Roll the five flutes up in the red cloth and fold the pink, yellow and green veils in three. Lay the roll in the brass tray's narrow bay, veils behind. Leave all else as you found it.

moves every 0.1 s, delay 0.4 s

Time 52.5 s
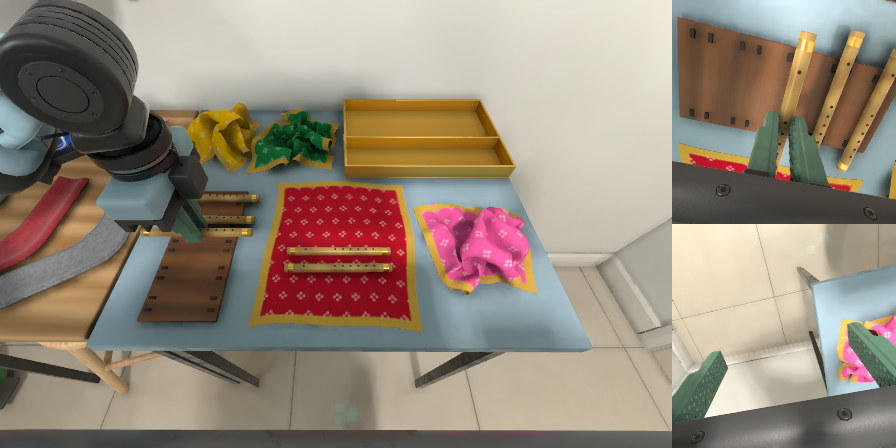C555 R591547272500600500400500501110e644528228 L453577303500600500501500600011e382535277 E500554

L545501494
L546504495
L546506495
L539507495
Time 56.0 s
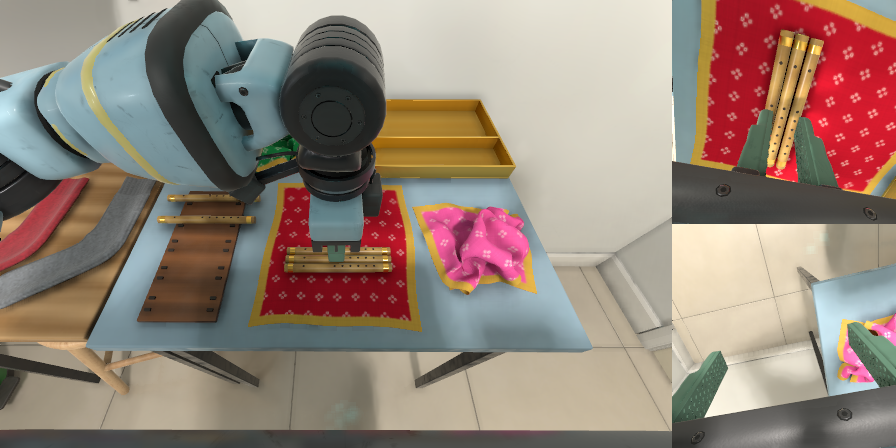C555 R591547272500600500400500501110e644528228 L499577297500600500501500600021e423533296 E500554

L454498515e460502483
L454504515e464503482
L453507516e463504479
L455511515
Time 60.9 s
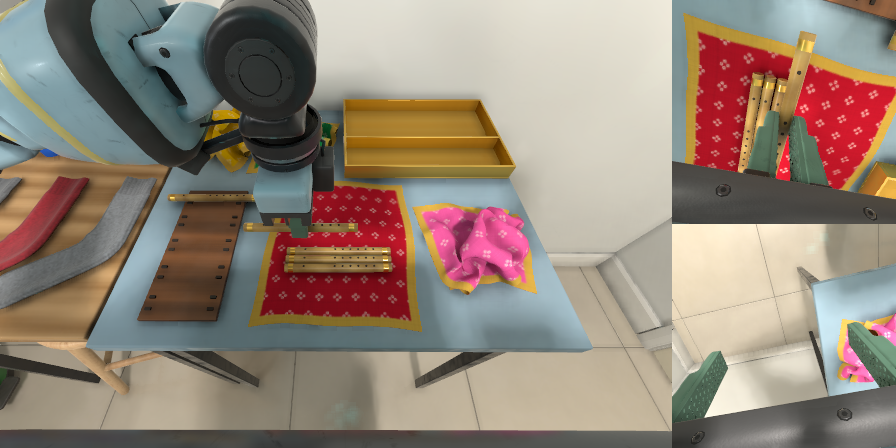C555 R591547272500600500400500501110e644528228 L490574301500600501501499600011e415531294 E500554

L502514501
L501511500
L500507500
L500504500
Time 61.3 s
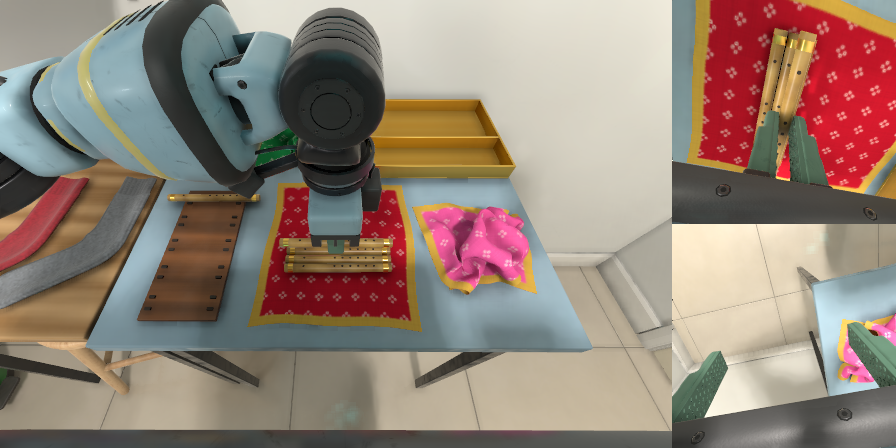C555 R591547272500600500400500500110e644528228 L500578298500600500501500600011e423533296 E500554

L500503500
L500503500
hold
hold
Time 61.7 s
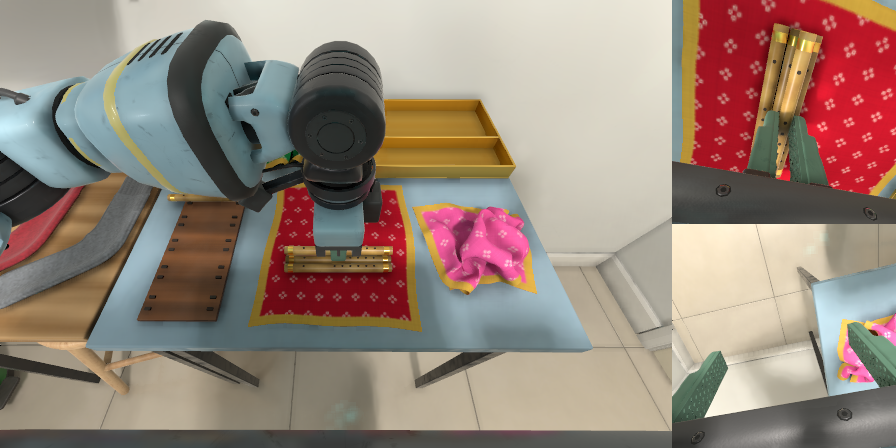C555 R591547272500600500400500501110e644528228 L500583298500600501501499600011e424536296 E500554

hold
hold
hold
L500500500500500500503
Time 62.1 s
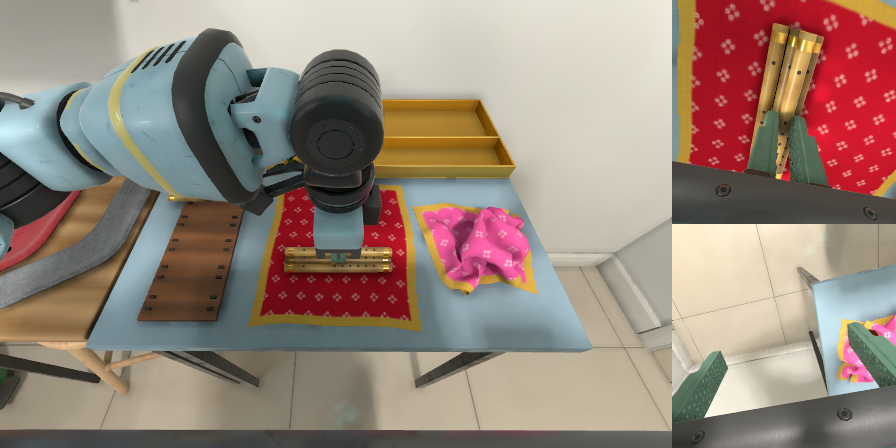C555 R591547272500600500400500501110e644528228 L500584299500600501501499600011e424536296 E500554

hold
L500500500500500500505
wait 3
L500496500
L500492500
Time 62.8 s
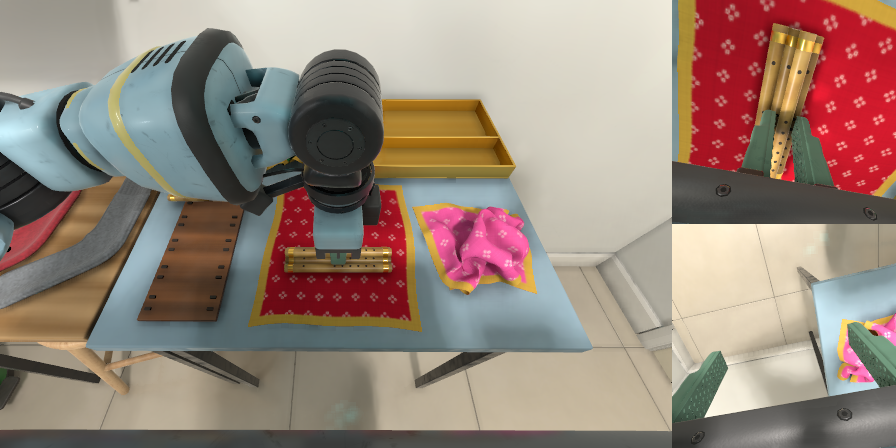C555 R591547272500600500400500501110e644528228 L500584299500600501501499600017e423536296 E500554

L500489500
L499488500
L498489501
L494490502499500500505
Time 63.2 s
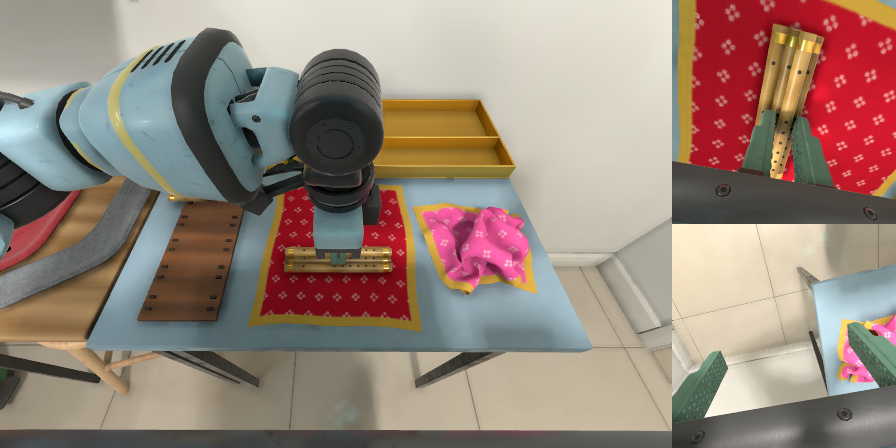C555 R591547272500600500400500501110e644528228 L500583298500600501501499600017e423536296 E500554

L483490508e484492497
L471490515500500500509
L460490521
L455492524
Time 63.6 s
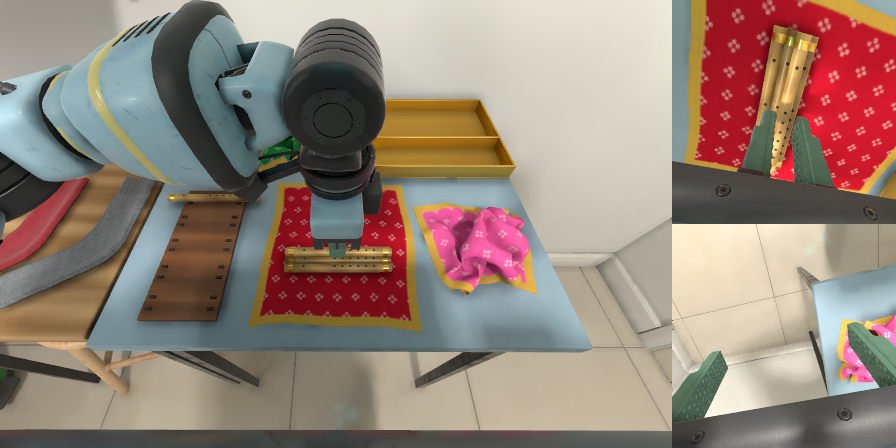C555 R591547272500600500400500501110e644528228 L500578299500600501501499600017e423534296 E500554

L455495524
L456498522500500500503
L455502523e468500485
L455507524
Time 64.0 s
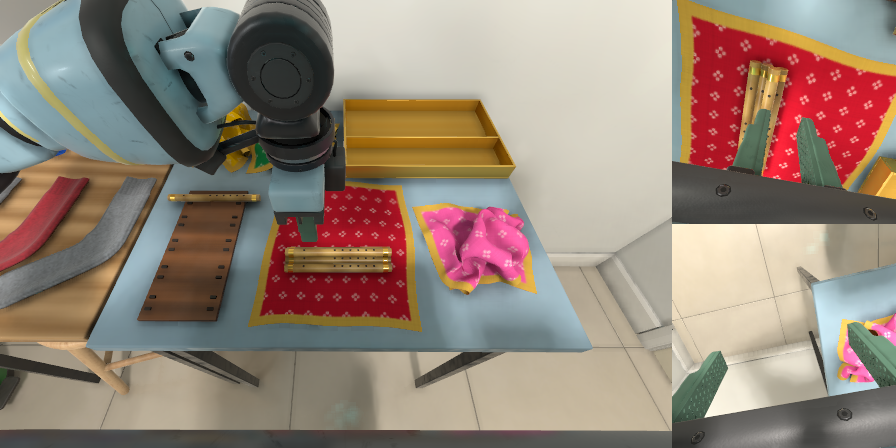C555 R591547273500600500400500501110e644528228 L489574305500600500501500600026e413531294 E500554

L456510524
L460512522
L470512516500499501500
L481511510
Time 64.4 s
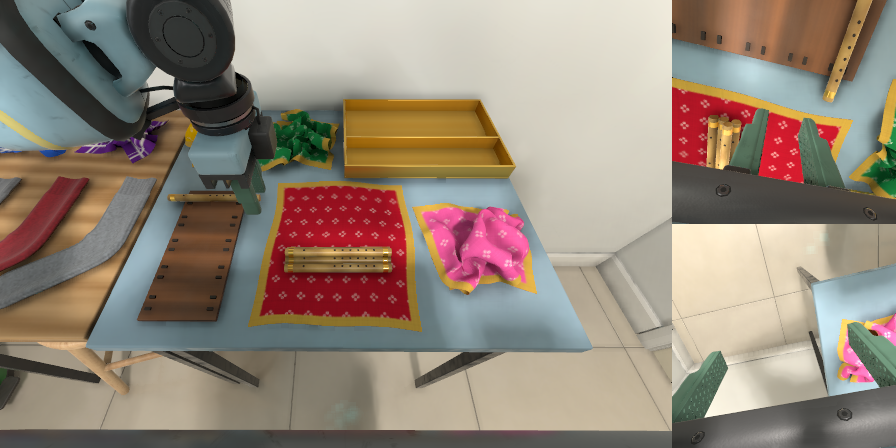C555 R591547272500600500400500501110e644528228 L469573315501600500501500600029e398532288 E500554

L491511505
L496511502
L498511500
L499510500
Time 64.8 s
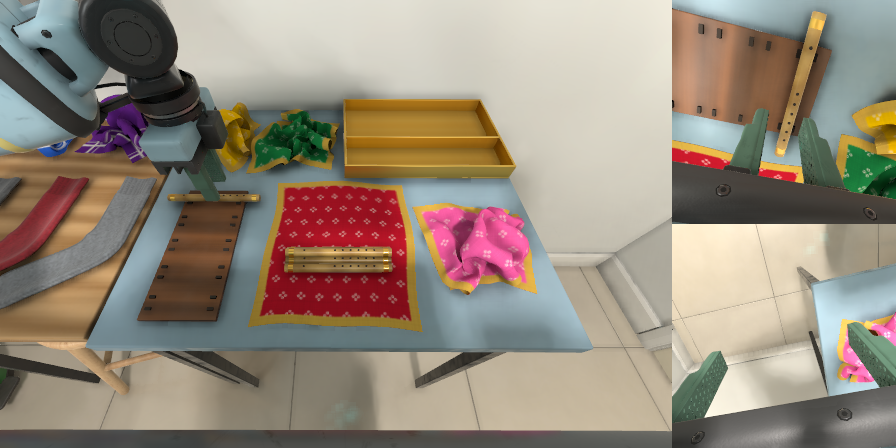C555 R591547272500600500400500501110e644528228 L453578324500600499501501600029e389535282 E500554

L500507500
L500505500
hold
hold
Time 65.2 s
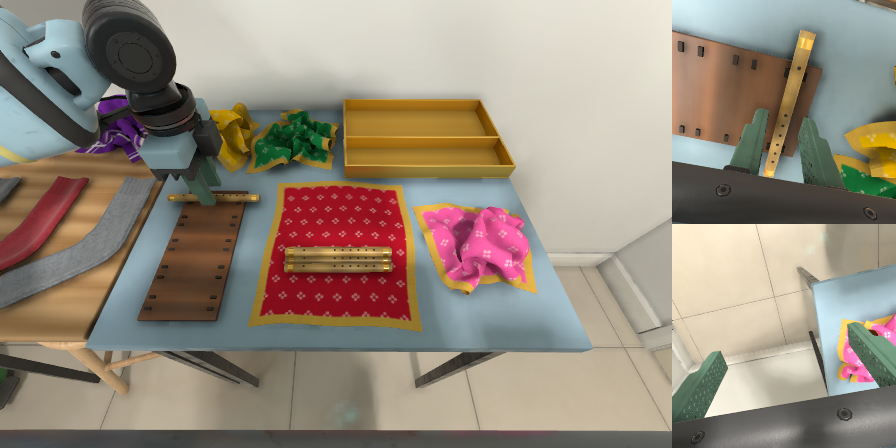C555 R591547272500600500400500501110e644528228 L450583325500600500500500600029e387537281 E500554

L500500500500500500493
hold
hold
hold
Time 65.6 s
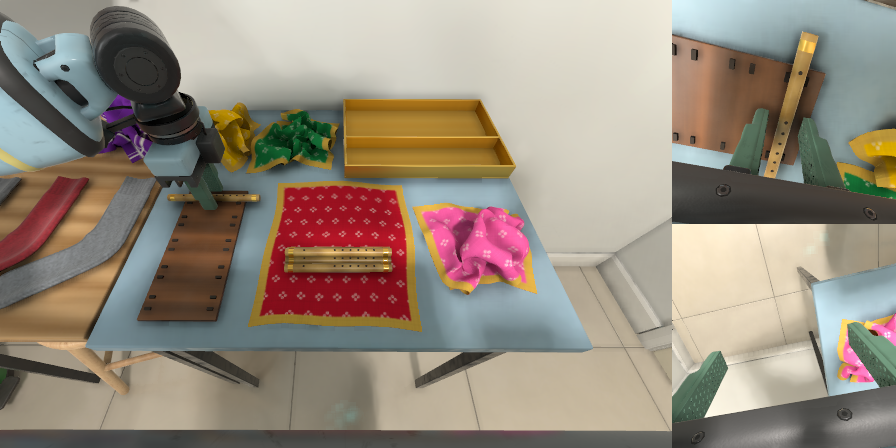C555 R591547272500600500400500501110e644528228 L450585325500600500501500600029e387538281 E500554

L500500500500500500493
hold
L500500500500500500494
hold
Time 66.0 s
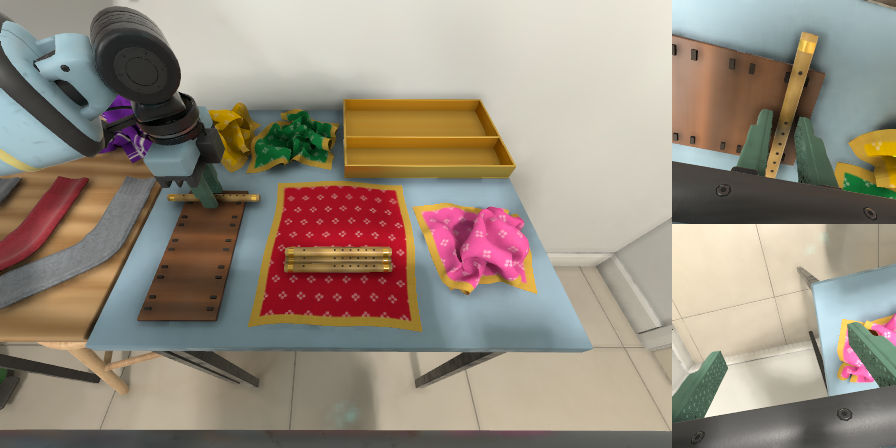C555 R591547272500600500400500501110e644528228 L450585325500600500501500600022e387538281 E500554

hold
hold
L500500500500500500497
hold
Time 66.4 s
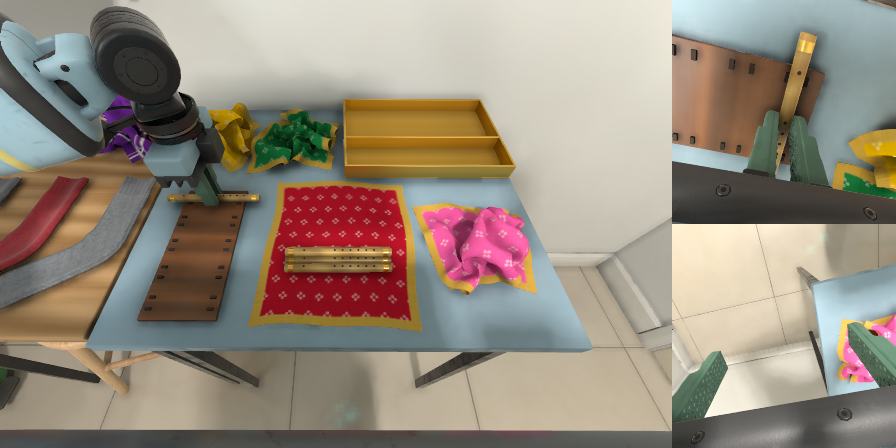C555 R591547272500600500400500501110e644528228 L450585325500600500501500600011e387538281 E500554

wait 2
L501494500
L501488500e499491500
L502484500
L503484499
L509485496501500500500
L515486492503500500500
L525487485506501500500
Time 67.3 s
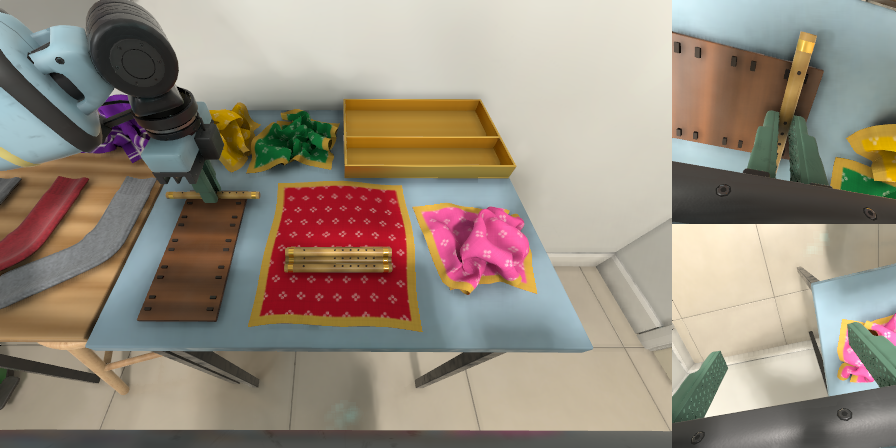C555 R591547272500600500400500501110e644528228 L450583325500600500501500600011e387536281 E500554

L534488480509501500500
L540490477510500500500
L542493475510500500500e523492513
L541496476510500500500e524492513
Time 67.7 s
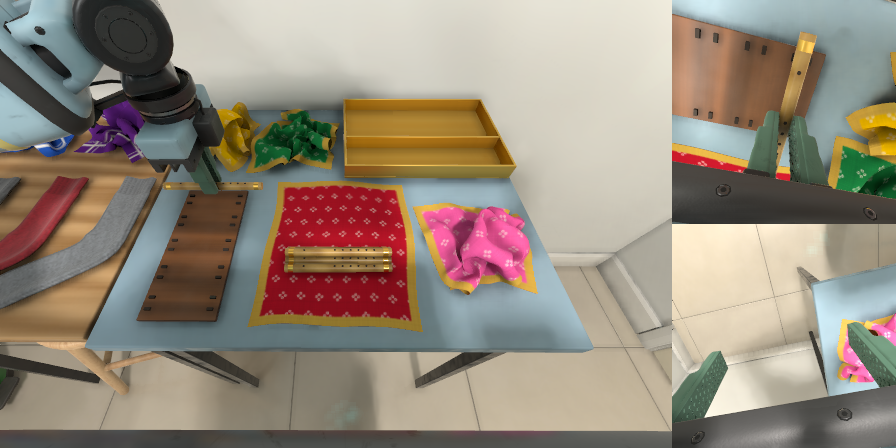C555 R591547272500600500400500501110e644528228 L455575323500600503501497600011e390533283 E500554

L539499476510500499500e527494513
L539502474510500500500
L541504473510500500500
L541505473510500500500e543488513
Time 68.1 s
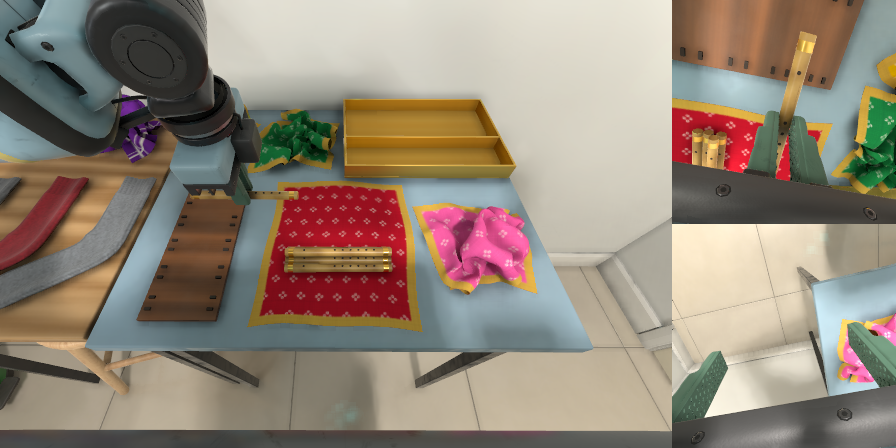C555 R591547272500600500400500501110e644528228 L470572314500599516501484599011e396530286 E500554

L536506476509500500500e543481509
L527507483507500499500e532489506
L518509490504500499500
L509511497502500500500
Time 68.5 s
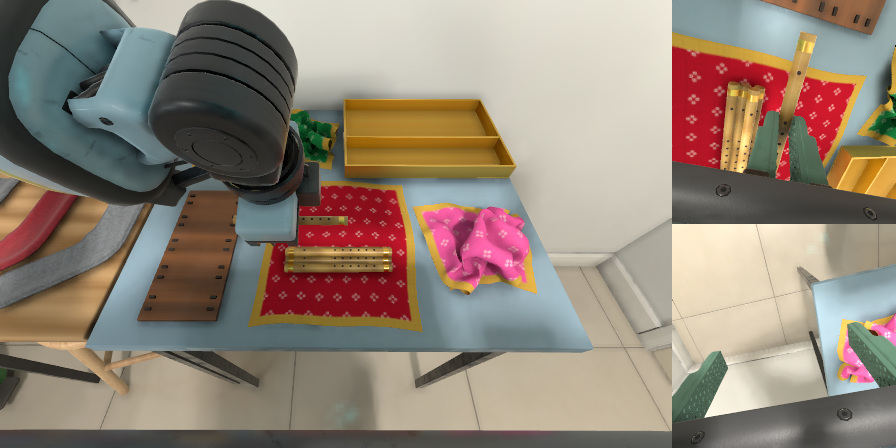C555 R591547272500600500400500501110e644528228 L487572303500595531501469595011e411528293 E500554

L504513500
L502513502
L500512502
L500508502
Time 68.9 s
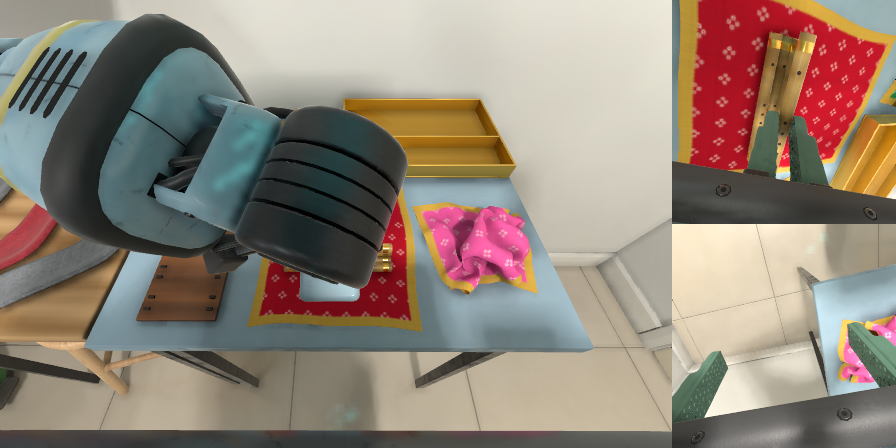C555 R591546272500600500400500501110e644528228 L499575295501591542501458591011e425524295 E500554

L500505501
hold
L500502500
L500502500
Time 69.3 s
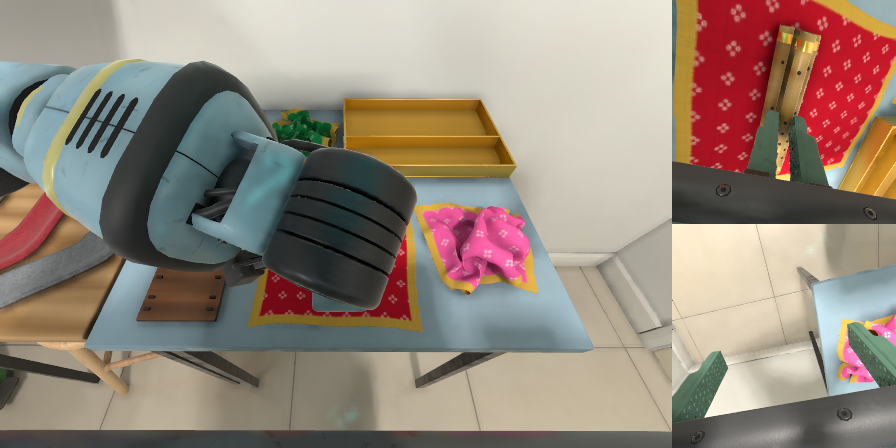C555 R591546272500600500400500501110e644528228 L500580295500591542501458591011e427527296 E500554

hold
hold
hold
hold
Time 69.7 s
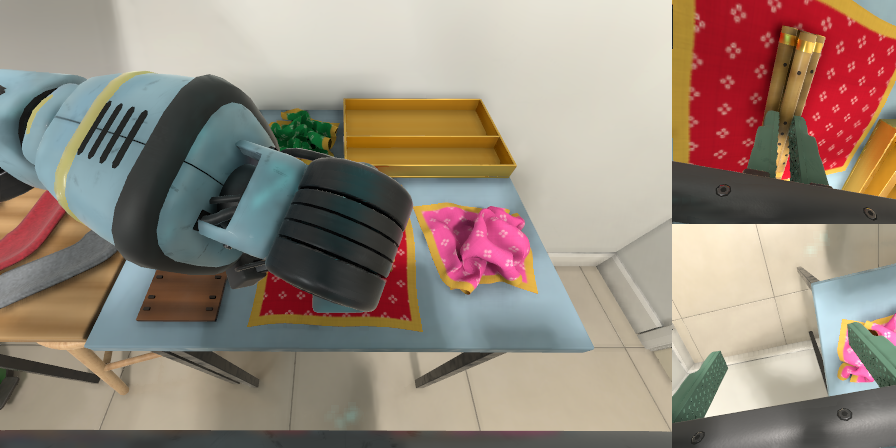C555 R591546272500600500400500501110e644528228 L500582295500591542501458591011e427528296 E500554

hold
hold
hold
L500500500500500500503
hold
L500500500500500500505
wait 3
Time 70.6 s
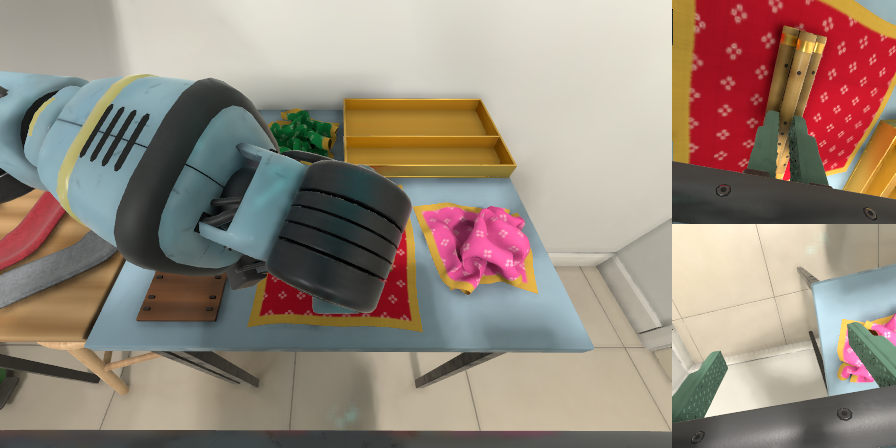C555 R591546272500600500400500501110e644528228 L500582295500591542501458591012e427528296 E500554

hold
hold
R495501500500497500495 L500497499
R490502500500493500491 L500493498
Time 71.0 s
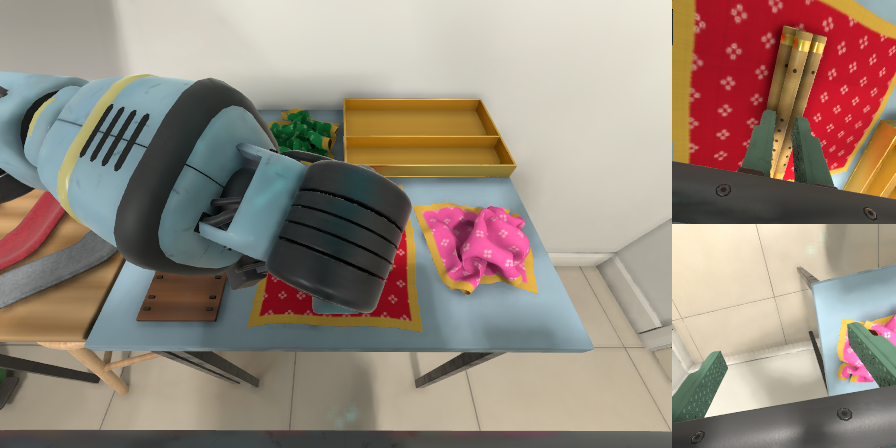C555 R591546272500600500400500501110e644528228 L500582295500591542501458591017e427528296 E500554

R486504501500489500500 L500489496
R484505501500487500495 L500489495
R482505501500486500500 L500490495
R480505501500486500495 L500491496
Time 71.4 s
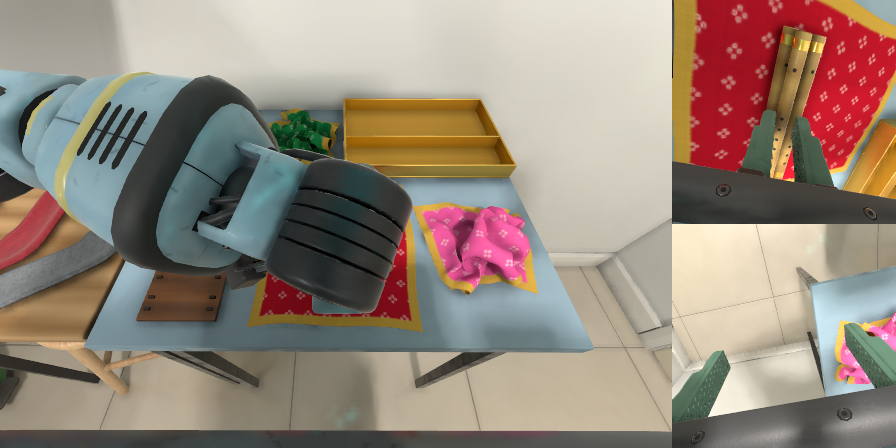C555 R589547272500600500400500497101e644528229 L500581295500591542501458591017e427528296 E500554

R479505501500486500500 L499493496
R480505501500486500493 L498496496
R479506501500486500500 L497498496499500500500
R478506501500485500494 L496498496498500500503
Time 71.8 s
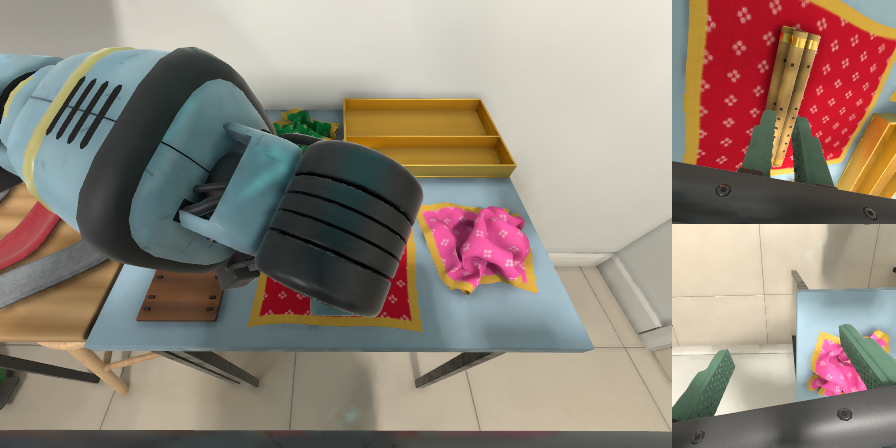C555 R582549273500600500402500478091e642528235 L500576293501591542501458591017e427525296 E500554

R477506501500485501500e488498522 L495498497497500500500
R476506501500485501494e488493520 L494499497496500500500
R475507501500485500500e489491520 L493499496495500500500
R475507501500484500494e485491522 L491499495495500500500
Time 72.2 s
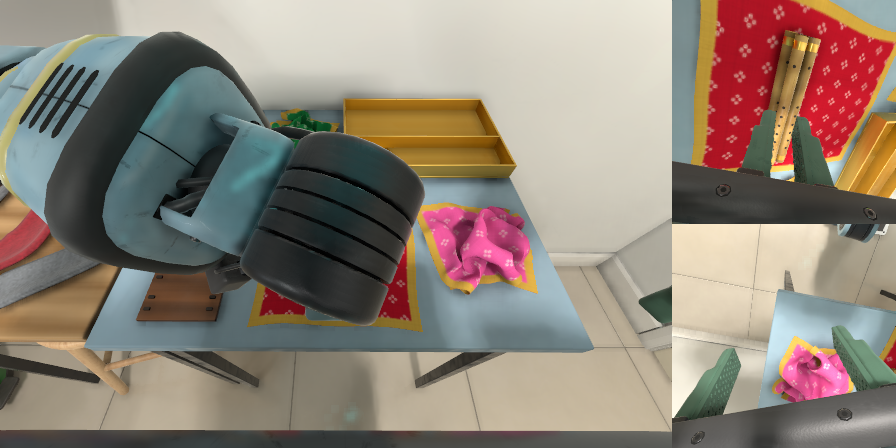C555 R572551273500600500409500458078e639528245 L499575291501591541501459591017e427524296 E500554

R475507501500484500500e484494523 L490499496495500500500
R475508501500484500493 L490499495494500500503
R474508502500484501500 L489499495493500500500
R474509502500484501494 L489499495493500500500
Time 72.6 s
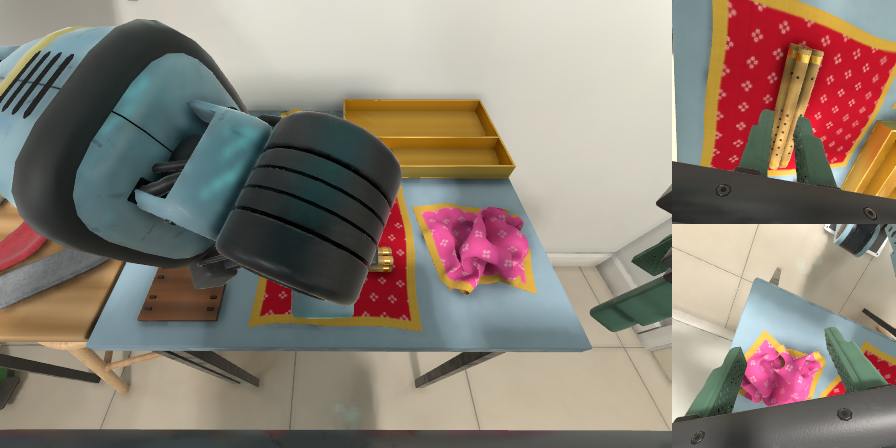C555 R562555274500600500421500438066e634526255 L497575290500593536501464593020e424525296 E500554

R474510501500484500500 L488499495494500500500
R475511501500484500494e479500521 L488500495494500500500
R476511502500484501500e479501518 L488500494494500500500
R477512502500484501494e480504517 L488500494493500500503
